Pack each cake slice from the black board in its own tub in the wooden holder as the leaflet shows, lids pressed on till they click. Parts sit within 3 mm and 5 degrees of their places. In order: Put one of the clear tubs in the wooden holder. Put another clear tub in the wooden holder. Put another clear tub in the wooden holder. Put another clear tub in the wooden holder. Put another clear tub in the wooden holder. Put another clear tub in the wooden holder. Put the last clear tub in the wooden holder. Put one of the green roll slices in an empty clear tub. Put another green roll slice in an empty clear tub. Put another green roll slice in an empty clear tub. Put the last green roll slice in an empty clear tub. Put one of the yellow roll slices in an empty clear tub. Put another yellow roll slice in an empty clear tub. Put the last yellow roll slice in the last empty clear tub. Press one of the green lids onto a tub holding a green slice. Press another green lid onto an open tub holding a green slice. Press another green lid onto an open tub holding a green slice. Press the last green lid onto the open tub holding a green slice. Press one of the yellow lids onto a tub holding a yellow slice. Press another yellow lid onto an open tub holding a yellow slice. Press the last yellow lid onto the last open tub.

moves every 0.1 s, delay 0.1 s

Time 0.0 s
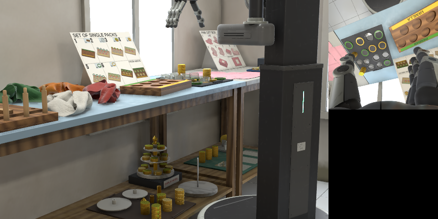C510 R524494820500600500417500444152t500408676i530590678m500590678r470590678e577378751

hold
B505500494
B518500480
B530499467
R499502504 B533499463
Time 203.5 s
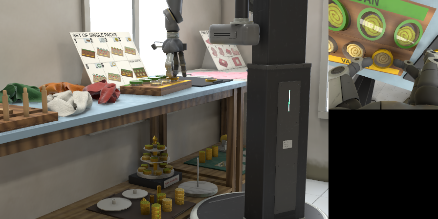C510 R506555788499600496527504596051t500461661i530616664m500536662r470616664e525399746

Ri500508493r500508493
Rt500499503i500505496m500504507r500505496
R500498500t500493512m500509514r500502498
R500495500t500492513r500505496
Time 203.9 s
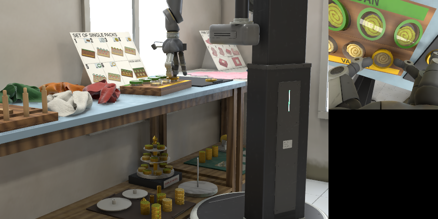C510 R506555788499600496527504596058t500459665i530624657m500541670r470622660e525399746

R500492500m500504507r500503497
R500488500t500498504m500501502
R500483500i500500499
R502480501500501500500
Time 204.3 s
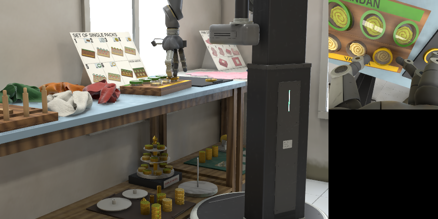C510 R506549788499600496527504596070t500452675i530624658m500546677r470625657e529396743

R507479508500504500500i500501499
R513481516500507500500t500500499i500503497
R522488527500512500500i500503497e507495508
R530494536500516500500t500499500i500505496e501500516
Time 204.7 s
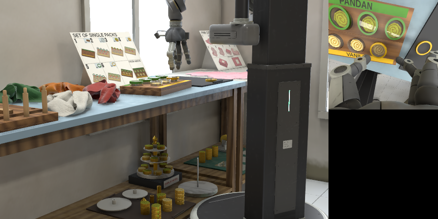C510 R512541795498600496538504592069t500453674i530621661m500546677r470625657e534392744

R533498540500518499500
R534499541500519499500
R534500541500519500500
R534501541500518500500i500502498
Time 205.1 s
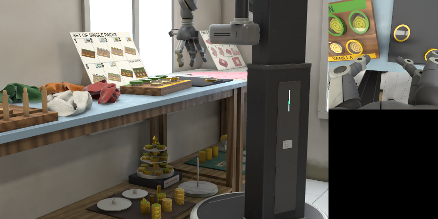C510 R527541813497600496563505578070t500452674i530624658m500546677r470625657e534393755

R534502541500518500500
R534502541500519500500
R535505541501519500500
R534508541501518499500e494519532
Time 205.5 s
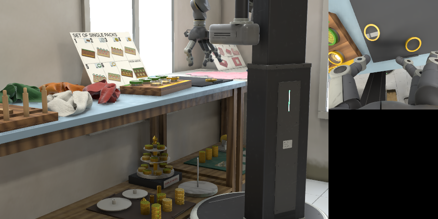C510 R542542831496600497583505556070t500452674i530623659m500546677r470625657e533398770

R532513539500517499500i500503497e494523535
R529519535501516500500e497524537
R523524527501512500500e498524533
R515525518501508500500e498522526
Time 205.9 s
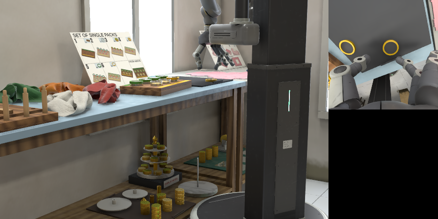C510 R555550847496600497593505535070t500452674i530622659m500546677r470625657e531409786

R507520509501505500500
R502514503
R501507500
hold
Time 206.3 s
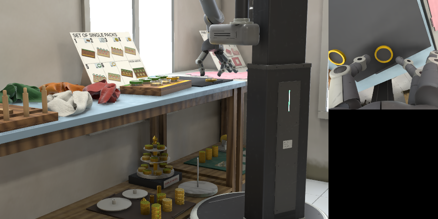C510 R557557849496600498595505531070t500452674i530622659m500546677r470625657e531414791

hold
hold
hold
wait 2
R501508500t500505493i500502498m500495493
